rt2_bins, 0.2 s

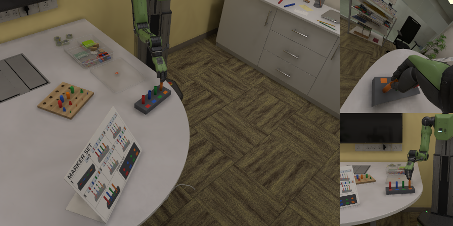R 572 -151 118, 7 0 -100, 100 1 7, 3, tips 15 36 125, 24 53 126, 6 55 125, -10 43 55. Base. Camera 1901 -669 1247, -65 29 -70, 33 94 8

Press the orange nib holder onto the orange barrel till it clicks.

0 128 128 121 128 128 128 255 128 128 128 128 128 128 128 128 128 128 128 128 128 128 128
